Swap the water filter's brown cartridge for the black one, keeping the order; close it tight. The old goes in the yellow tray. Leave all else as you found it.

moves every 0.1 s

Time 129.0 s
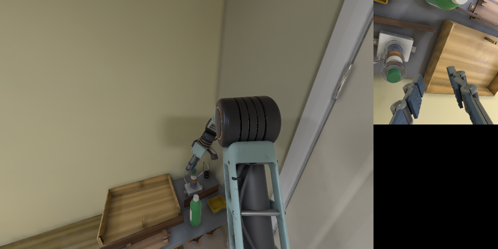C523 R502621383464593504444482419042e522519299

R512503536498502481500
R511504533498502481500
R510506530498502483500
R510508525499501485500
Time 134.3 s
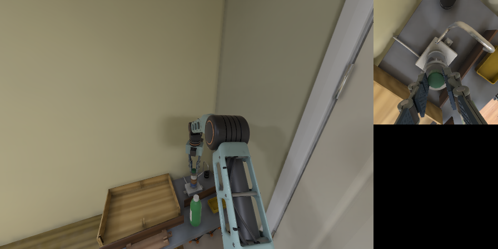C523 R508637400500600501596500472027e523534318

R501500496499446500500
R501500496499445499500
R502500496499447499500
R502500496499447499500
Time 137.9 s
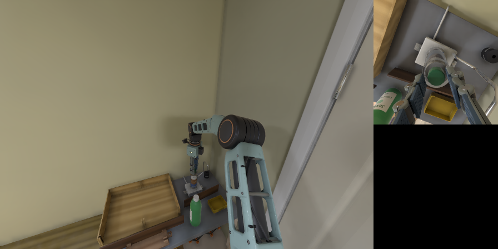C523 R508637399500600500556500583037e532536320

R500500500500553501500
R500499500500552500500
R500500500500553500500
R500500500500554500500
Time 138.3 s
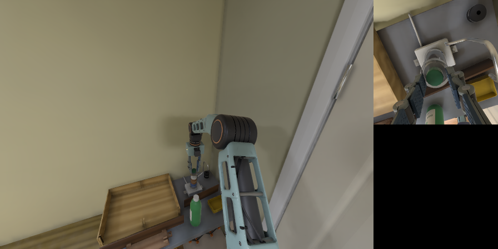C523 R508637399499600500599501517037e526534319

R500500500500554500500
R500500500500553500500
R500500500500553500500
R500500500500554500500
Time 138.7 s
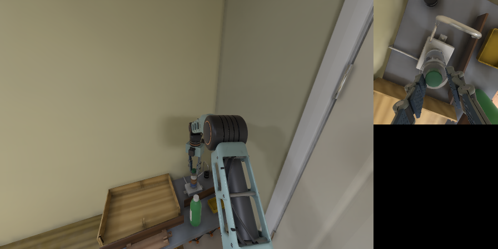C523 R508637399500600500586500449037e520534318

R500500501500554500500
R500500500500554500500
R500500500500553500500
R500500500500552500500
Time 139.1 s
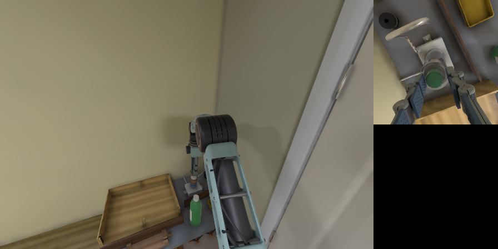C523 R508637399500600500522500402037e514534318

R500500500500553500500
R500500500500554500500
R500500500500553500500e490501498
R500500500501553500500
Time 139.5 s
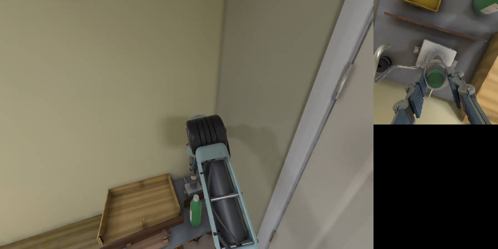C523 R508637399500600500437500422037e509535317

R500500500501552500500
R500500500500544500500
R500500500500533500481
R500500500500518500500
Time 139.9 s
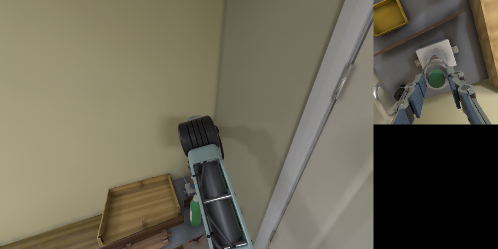C523 R508637399500600500403500477035e504536317

hold
R501500500500490500500
R501500500500475500500
R501500500500461500500
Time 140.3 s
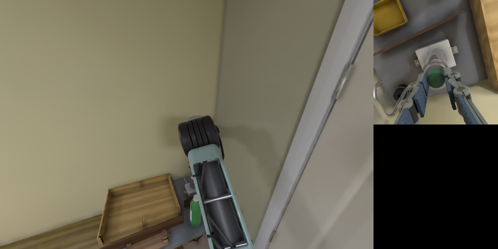C523 R508637399500600500404500471027e505535317

R501500500500451500500
R500500500500447499500
R500500500500446499500
R500500499500446499500
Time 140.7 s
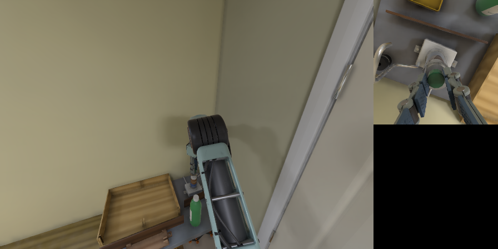C523 R508637399499600500457500410027e510534317

R500500499500446499500
R500500499500447499500
R500500498500447500500
R500500498500447500500
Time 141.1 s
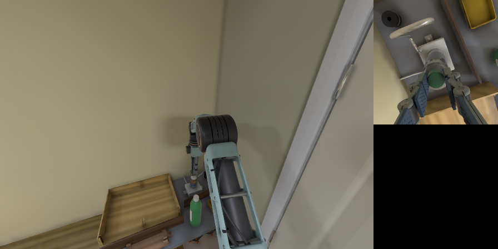C523 R508637399500600500526500403027e516534318

R500500497500446500500
R500500497500446500500
R500500497500446500500e516500501
R500501496500446500500
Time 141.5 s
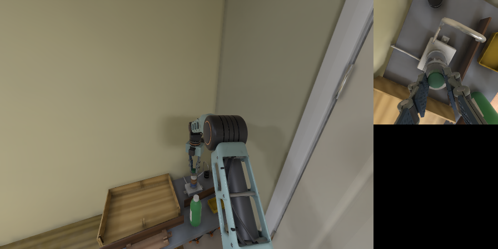C523 R508636400500600501588501453027e522534318

R501501496499447499500
R501501496499446499500
R501501496499447499500
R502501496499447499500
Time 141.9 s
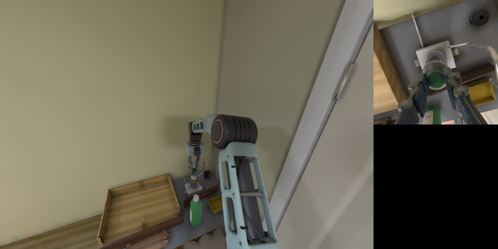C523 R508636400499600501591501541027e528534319

R502501496499447499500
R502501496500446498500
R502501496500446498500
R503501497500446498500
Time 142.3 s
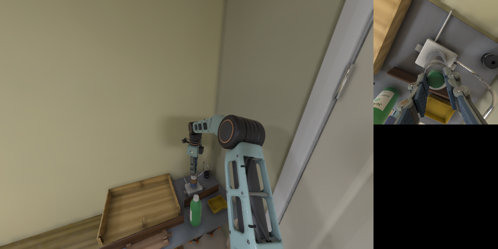C523 R508636399499600500542500591027e533536320

R503501497500447498500e515505502
R503501497501446499500
R503501498501446499500
R503501498501447499500
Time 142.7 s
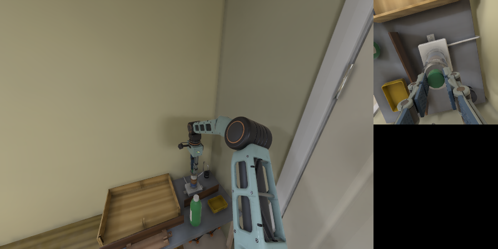C523 R508636399500600500454500589027e539539322

R503501498501446500500
R503501499500446500500
R502501499500448500500
R502501499500456500500
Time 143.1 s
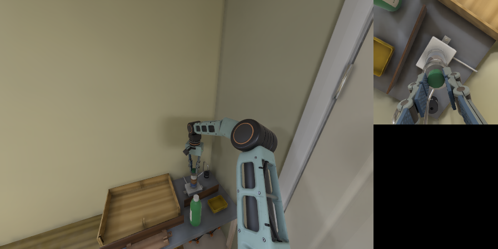C523 R508636399500600500404500529027e544541323

R502501499500467500500
R501501499500482500500
hold
hold
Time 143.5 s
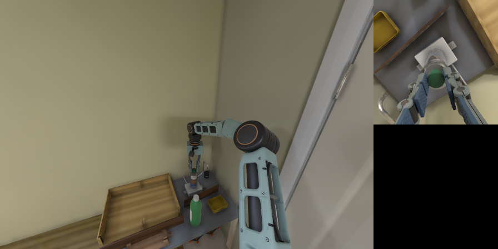C523 R508636399500600500400500498027e546542323

R501501499500501500510
R501501499500504501500
R501501500500514501500
R500500500500526500500
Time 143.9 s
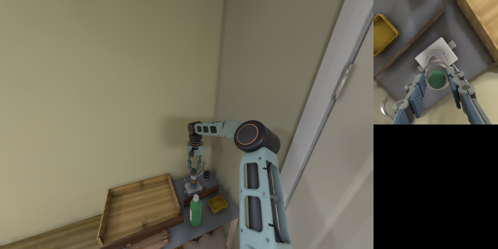C523 R508636399500600500400500503037e546542323

R499500500500539500500
R499500500500548500500
R500500500500553500500e490494498
R500499501500554500500
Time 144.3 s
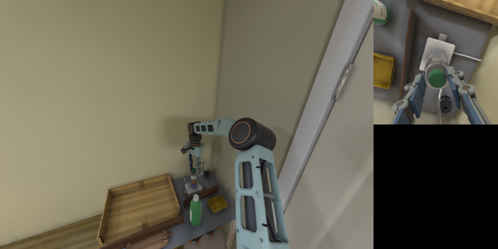C523 R508636399500600500427500568037e541539322

R500500500500554500500
R500500500500553500500
R500500500500553500500
R500500500500554500500
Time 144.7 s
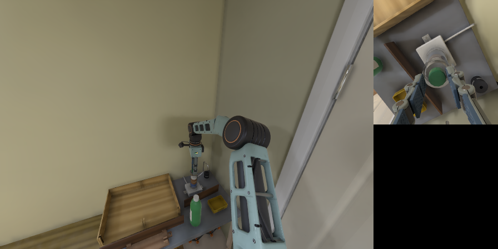C523 R508636399500600500499500600037e536537321

R500499500500554500500
R500500500500553500500
R500500500500553500500
R500500500500553500500
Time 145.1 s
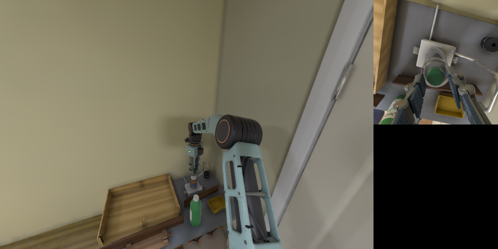C523 R508636399500600500572500570037e530535320

R500500500501553500500
R500500500501553500500
R500500500500554500500
R500500500500553501500
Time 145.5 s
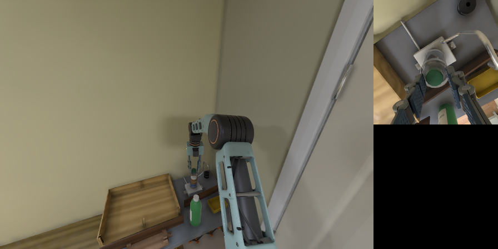C523 R508636399500600500600500497037e524534319

R500500500500553501500
R500499500500553500500e491500499
R500499501500553500500
R500500500500553500500
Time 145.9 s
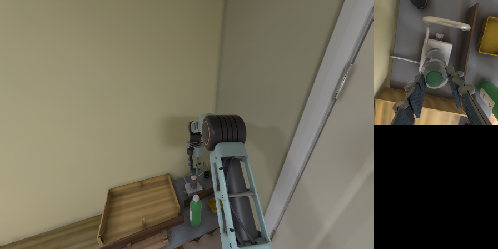C523 R508636399500600500567500426037e519534318

R499500500500554500500
R500500500500553500500
R500500500500554500500
R500500499500554500500
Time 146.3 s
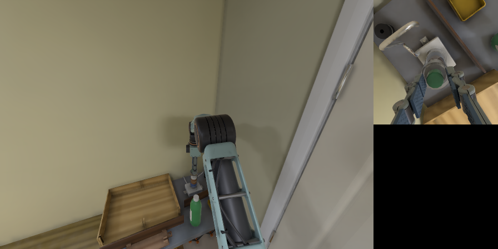C523 R508636399500600500492500400037e513534318

R500500500500554500500
R500501500500554500500
R500501500501554500500
R500500500501552500500
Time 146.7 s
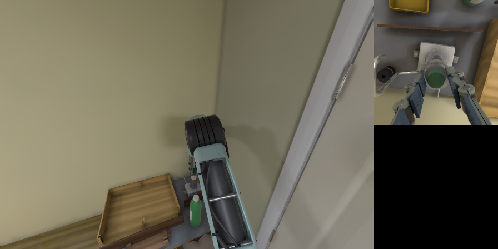C523 R508637399500600500422500437037e507535317

R500499500500543500500
R500500500500532500481
R500500500500519500500
R500500500500506500500
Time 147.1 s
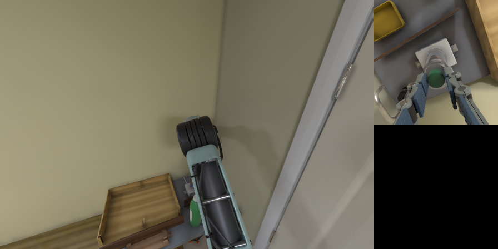C523 R508636399500600500402500482028e503536317

R501500500500489500500
R501500500500475500500
R501500500500461500500
R501499500500451500500
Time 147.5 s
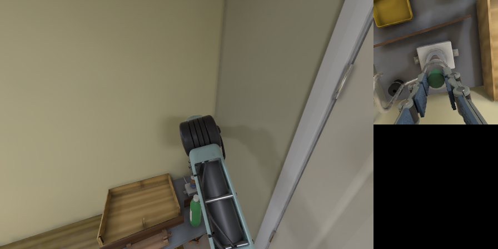C523 R508636399500600500414500449027e506535317

R500499500500448500500
R500499500500446500500
R500499499500446499500
R500499499500446499500
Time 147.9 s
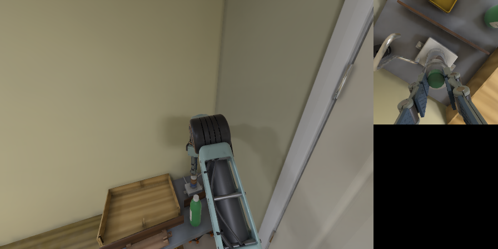C523 R508636399500600500476500403027e512534317

R499499499500447499500
R499499498500446500500e516498501
R499499498500446500500
R499498497500445500500
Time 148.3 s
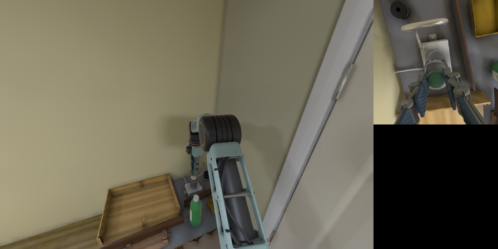C523 R508636399500600500554500416027e518534318

R500498497500446500500
R500498497500446499500
R500498496500446499500
R500498496499446500500
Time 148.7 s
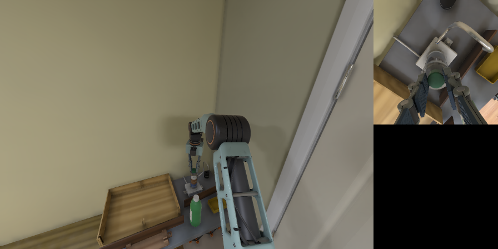C523 R508636399500600501598500482027e523534318

R501498496499447499500
R501498496499447499500
R502497496499447499500
R502497496499446499500
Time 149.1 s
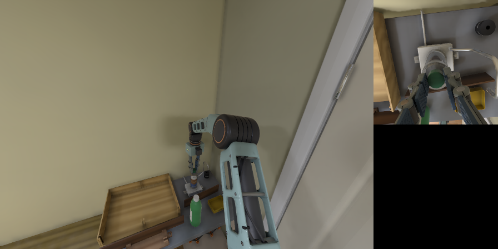C523 R508636399499600501581500558027e529534319

R502497496499446498500
R502497496500446498500e515504502
R503497497500447498500
R503497497500447499500
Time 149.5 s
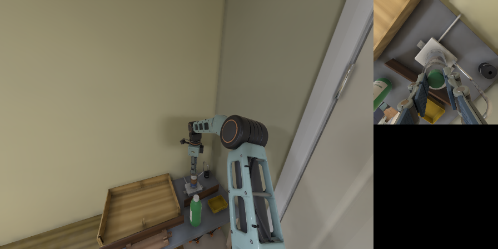C523 R508636399499600500514500599027e535537320

R503497497501446499500
R503497498501446499500
R503496498501446499500
R503496498501447499500
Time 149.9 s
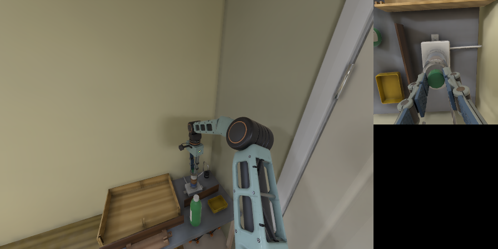C523 R508636399499600499437500578027e541539321

R503496499501446499500
R502496499501448500500
R502496499501457500500
R502496499501468500500
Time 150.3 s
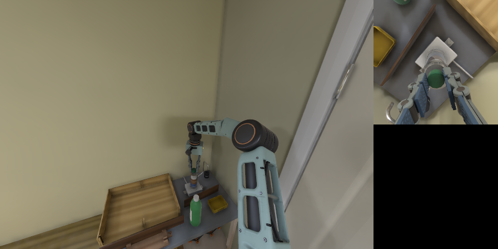C523 R508635399500600499401500515027e545542322

R501496499501482500500
R501496499501494500500
hold
hold
R500499499500500500500
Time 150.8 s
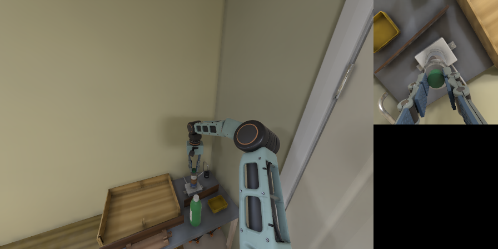C523 R508635399500600500400500498027e546542323

hold
hold
hold
R500500500500500500500
hold
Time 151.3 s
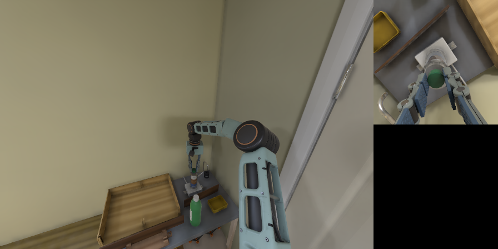C523 R508635399500600500400500498027e546542323

hold
hold
R501498499500501500510
R501496499500505500500
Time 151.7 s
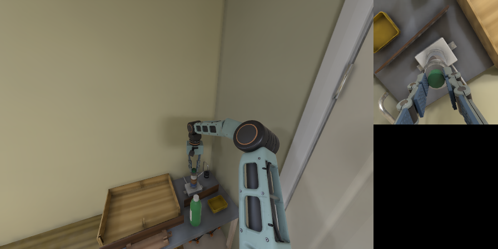C523 R508635399500600500400500499033e546542323

R501497499501515500500
R500499500500526500500
R500500500500538501500
R500500501500548500500
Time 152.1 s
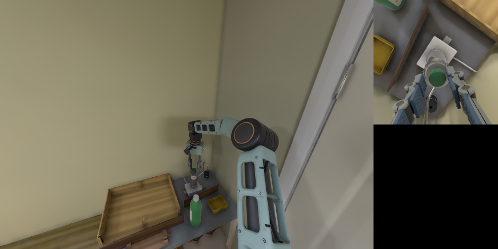C523 R508635399500600500410500544037e544540322

R500500500500552500500
R499501500500554500500
R500500500500554500500
R500500500500553500500
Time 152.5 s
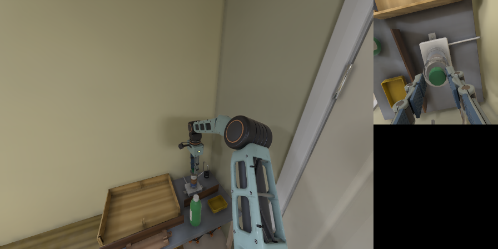C523 R508635399500600500460500592037e538537321

R500500500500554500500
R500500500500554500500
R500500500500554500500
R500500500500553500500
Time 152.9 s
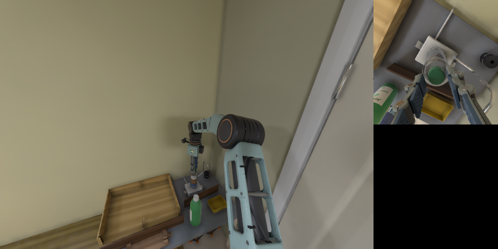C523 R508635399500600500548500588037e532535320

R500500500500554500500
R500501500500553500500e491498498
R500501500500554500500
R500500500500554500500
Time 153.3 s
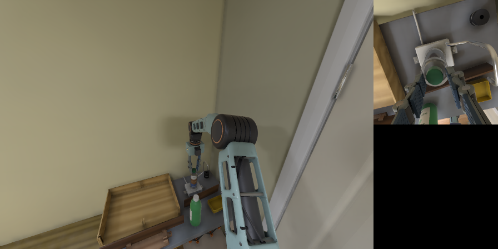C523 R508635399500600500597500526037e527534319

R500500500500554500500
R500500500501552500500
R500500500501553500500
R500500500500553501500
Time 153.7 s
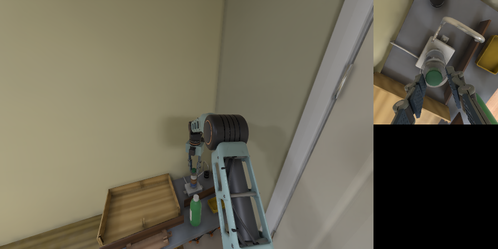C523 R508635399500600500586500449037e521533318

R500501500500554501500
R500501500500554500500
R499500500500554500500
R500500500500553500500
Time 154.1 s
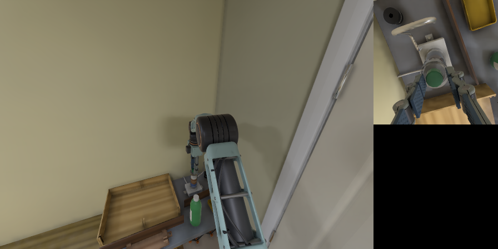C523 R508636399500600500522500403037e515533317

R500500500500553500500
R500500500500554500500
R500500500500553500500
R500501500500554500500
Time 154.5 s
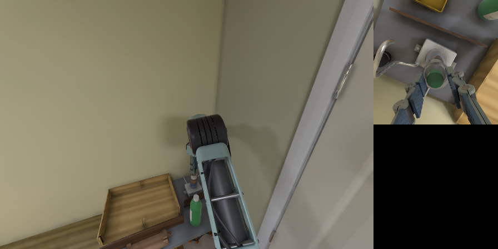C523 R508636399500600500445500417037e509534317

R500501500501553500500
R500501500501552500500
R500500500500543501500
R500500500500532501481e496501500
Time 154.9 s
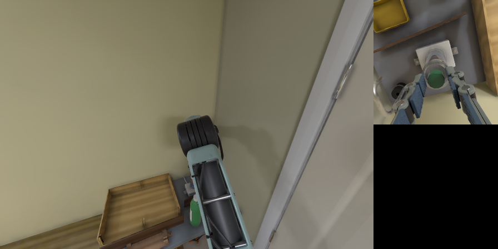C523 R508636399499600500404499472037e504535316

R500500500500519500500
R500500500500505500500
R501500500500489499500
R501500500500475499500
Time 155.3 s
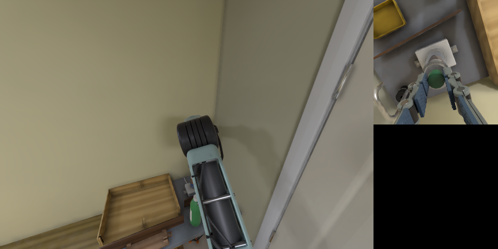C523 R508636399500600500404500471027e504535316

R501499500500461499500
R500499500500451499500
R500499500500448499500
R500499500500446499500
